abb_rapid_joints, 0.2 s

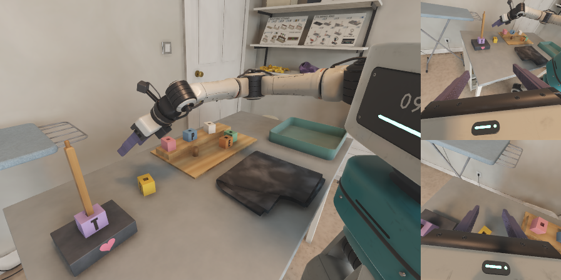R joints 75 47 -77 96 -144 77 74, 659 -309 951, 68 -26 -69, -36 -93 0, 68. L joints 7 61 22 102 -62 91 -30, 420 324 1052, 29 -82 -50, -80 -49 33, 128. Torso joints 346. Base. Camera 404 257 1254, 1 -90 -44, -100 -2 2
T_ROB_R: MoveAbsJ [75.5,46.6,-77.5,96.3,-143.7,77.5,73.7], vmax, fine, tool0;
T_ROB_R: g_MoveTo 68.2;
T_ROB_L: MoveAbsJ [6.8,61.0,22.4,101.8,-62.0,91.1,-30.4], vmax, fine, tool0;
T_ROB_L: g_MoveTo 128.0;
Set_torso [345.6];
Set_base [0.0,0.0,0.0];

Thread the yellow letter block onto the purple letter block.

T_ROB_R: MoveAbsJ [74.4,40.6,-78.5,95.0,-148.8,86.8,84.2], vmax, fine, tool0;
Set_base [-0.1,0.0,0.0];
